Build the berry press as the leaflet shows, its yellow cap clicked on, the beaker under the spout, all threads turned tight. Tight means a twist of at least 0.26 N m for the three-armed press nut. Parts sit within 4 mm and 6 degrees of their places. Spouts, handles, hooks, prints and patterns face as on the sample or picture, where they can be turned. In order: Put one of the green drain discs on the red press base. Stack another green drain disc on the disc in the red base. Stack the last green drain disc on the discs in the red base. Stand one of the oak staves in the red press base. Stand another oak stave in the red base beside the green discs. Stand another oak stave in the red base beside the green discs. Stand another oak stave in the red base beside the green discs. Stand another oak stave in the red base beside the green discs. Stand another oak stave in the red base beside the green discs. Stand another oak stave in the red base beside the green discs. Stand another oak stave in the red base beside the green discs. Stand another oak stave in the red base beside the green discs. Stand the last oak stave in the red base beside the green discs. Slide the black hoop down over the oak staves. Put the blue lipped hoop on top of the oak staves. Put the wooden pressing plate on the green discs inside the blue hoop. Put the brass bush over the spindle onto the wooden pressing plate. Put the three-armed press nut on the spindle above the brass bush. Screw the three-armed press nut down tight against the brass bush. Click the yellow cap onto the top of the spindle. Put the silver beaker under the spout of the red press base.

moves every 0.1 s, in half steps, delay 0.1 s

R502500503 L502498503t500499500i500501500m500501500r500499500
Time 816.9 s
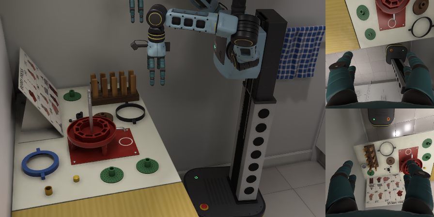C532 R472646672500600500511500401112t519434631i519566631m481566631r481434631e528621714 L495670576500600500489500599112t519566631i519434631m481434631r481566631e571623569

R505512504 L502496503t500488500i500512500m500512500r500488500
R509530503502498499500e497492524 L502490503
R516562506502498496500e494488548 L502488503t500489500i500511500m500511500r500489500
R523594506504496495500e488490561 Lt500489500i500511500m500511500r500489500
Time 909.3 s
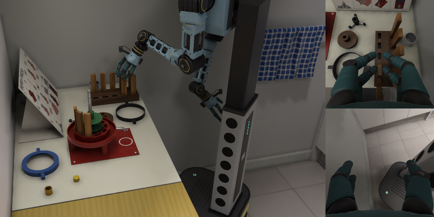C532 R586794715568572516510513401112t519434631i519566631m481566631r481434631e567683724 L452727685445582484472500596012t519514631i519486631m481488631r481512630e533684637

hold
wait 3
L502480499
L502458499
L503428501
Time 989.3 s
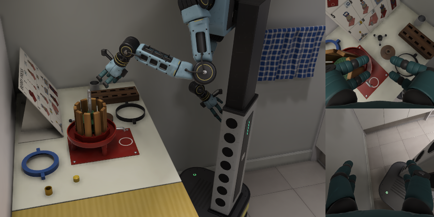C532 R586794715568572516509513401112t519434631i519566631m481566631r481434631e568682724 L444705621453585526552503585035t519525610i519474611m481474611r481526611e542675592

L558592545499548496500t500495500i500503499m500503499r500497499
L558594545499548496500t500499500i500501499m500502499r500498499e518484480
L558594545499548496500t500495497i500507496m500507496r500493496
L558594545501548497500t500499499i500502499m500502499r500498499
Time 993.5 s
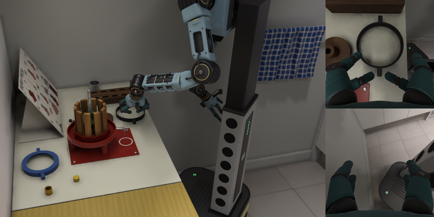C532 R586794715568572516509513401112t519434631i519566631m481566631r481434631e567683725 L469750640486587548596500528106t519576627i519453630m481482609r481518609e543673588

L503516501i500494501
L503516501i500494500
L503514501i500493500
L503514501i500493500
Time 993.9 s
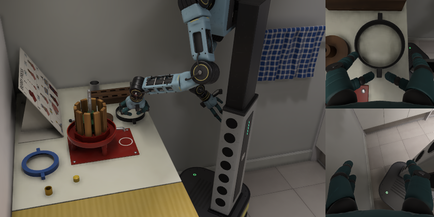C532 R586794715568572516509513401112t519434631i519566631m481566631r481434631e567683725 L469752640486587548596500528112t519576627i519447631m481482609r481518609e542674589

L503514501i500494500
L501514502i500493499
L501514502i500493499
L501514502i500493499
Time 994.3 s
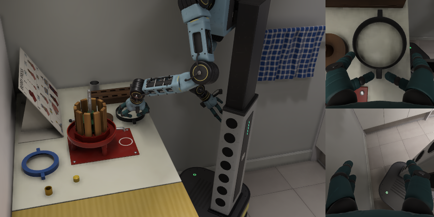C532 R586794715568572516509513401112t519434631i519566631m481566631r481434631e567683725 L469755640486587548596500528112t519576627i519438630m481482609r481518609e542674590

L502516499i500493498
L502514499500502500500i500493498
L503514501i500493498
L503514501i500494498
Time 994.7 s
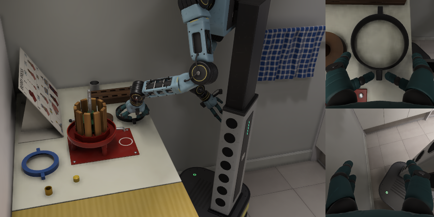C532 R586794715568572516509513401112t519434631i519566631m481566631r481434631e567683725 L469757640486587548596500528112t519576627i519431629m481482609r481518609e541675590

L501514502
L501516502i500498499
L501516502
L503514501
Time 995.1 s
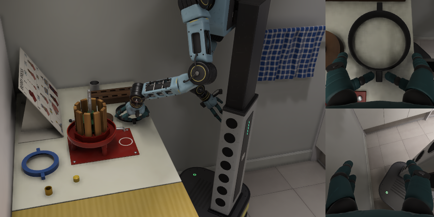C532 R586794715568572516509513401112t519434631i519566631m481566631r481434631e567683725 L469759640486587548596500527112t519576627i519425627m481482609r481518609e540675591

L502510499
hold
hold
L501500502
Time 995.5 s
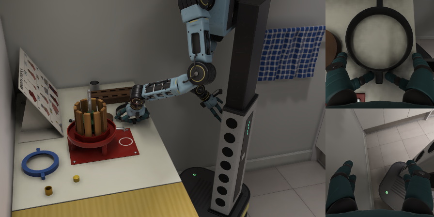C532 R586794715568572516509513401112t519434631i519566631m481566631r481434631e567683725 L469762640486587548596500527112t519576627i519424627m481482609r481518609e540676592

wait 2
Lt500486504i500515504m500505500r500495500
hold
Lt500488503m500505500r500495500
Lt500497501i500503502m500505500r500495500
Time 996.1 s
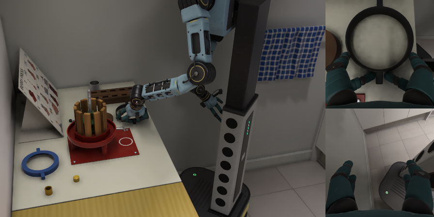C532 R586794715568572516509513401112t519434631i519566631m481566631r481434631e567683725 L469762640486587548596500527112t519566630i519433629m481485609r481515609e539676592

Lt500495502i500507503m500502499r500498499
Lt500486503i500522504m500508494r500493494
Lt500476504i500537504m500513490r500487490
Lt500473503i500542502m500515487r500485487
Lt500473503m500514488r500486488
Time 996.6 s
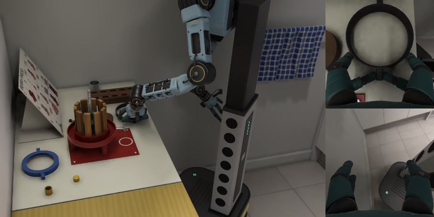C532 R586794715568572516509513401112t519434631i519566631m481566631r481434631e567683725 L469762640486587548596500527108t518562631i519437631m481487609r481512609e539676592

Lr500487489
Lt501476503
Lr500486489
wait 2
L502482499
L498460494
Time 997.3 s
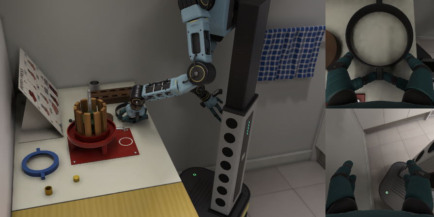C532 R586794715568572516509513401112t519434631i519566631m481566631r481434631e567683725 L469762640486587548596500527105t517559631i519438631m481488609r481512609e539676592

L490430478
L481406457
L473388443
L470380435502500499500
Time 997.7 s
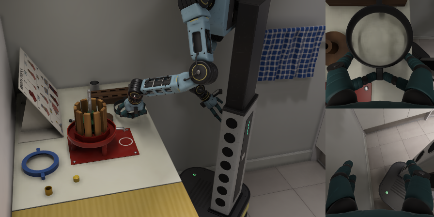C532 R586794715568572516509513401112t519434631i519566631m481566631r481434631e567683725 L468753637486587548596500527105t517559631i519438631m481488609r481512609e541673588

L468378432i499541502m500513489
L467378430
L467378430
L467378430500500500500t502477503i499540502m499513490
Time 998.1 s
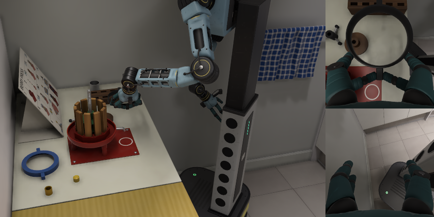C532 R586794715568572516509513401112t519434631i519566631m481566631r481434631e567683725 L463735627486587548596500528105t517559631i519438631m481488609r481512609e541667579

L464380430i499540502
L464382425i499540502
L461386422i499540502m499513490
L460388416i498540502m499513490r499487489
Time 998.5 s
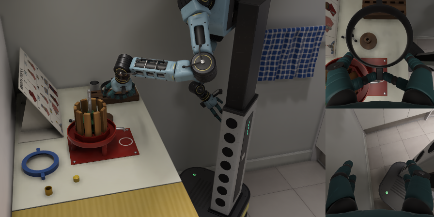C532 R586794715568572516509513401112t519434631i519566631m481566631r481434631e567683725 L456714614487587548596500528105t517559631i519438631m481488609r481512609e539660573

L457392413i498540502m499513490r499487489
L456394411i498540502m499513490r499487490
L455396409i498540502m499513490r499487490
L454402408t503477503i498540502m499513490r499487490
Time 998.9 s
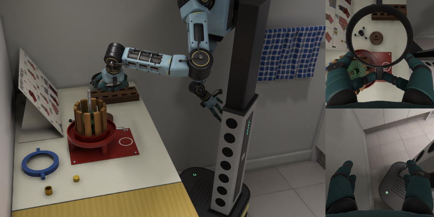C532 R586794715568572516509513401112t519434631i519566631m481566631r481434631e567683725 L449698600487587548596500528105t517559631i519438631m481488609r481512609e534656569

L451430400i498540502m499513490r499487489
L449468397i498540502m499512490r499486489
L453524403i498540502m499512490r499486489
L460570416i498540502m499512490r499486489
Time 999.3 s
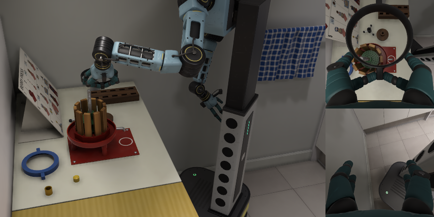C532 R586794715568572516510513401112t519434631i519566631m481566631r481434631e568683725 L441688585487587548596499527105t518559631i519438631m481488609r481512609e525651566

L467598430i498539502m499512490r499486489
L475604442i498539503m499512491r499486490
L482586456i498539503m499512491r499487490
L489564469i498539503m499512491r499486490
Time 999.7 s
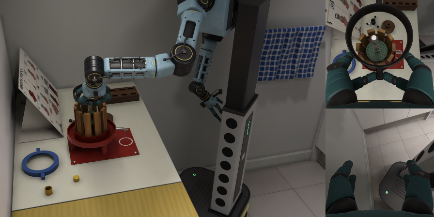C532 R586794715568572516509513401112t519434631i519566631m481566631r481434631e568683725 L436702574487586549596499527105t518559631i519438631m481488609r481512609e518650566

L495536482i498539502m499512490r499486489
Li498539502m499512490r499486489
Li498539502m499512490r499486489
Li498539503m499512491r499486490
